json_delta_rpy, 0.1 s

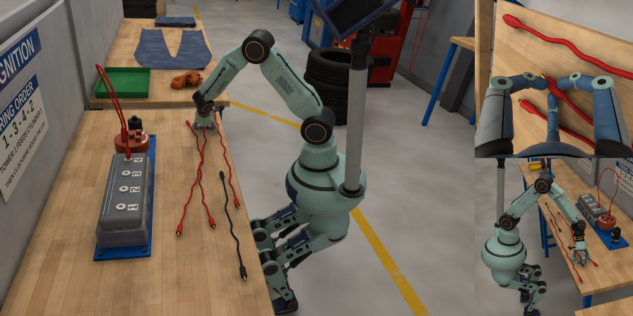R 362 -378 7, -10 -59 -80, 13 79 -60, 19, tips 0 -19 130, 14 6 132, -16 7 132. Base. Camera 514 1176 834, -17 -82 -54, -98 16 6

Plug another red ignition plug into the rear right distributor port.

{"arm": {"position": {"x": 0.2, "y": 0.3, "z": 2.6}, "grip": 0.03}}
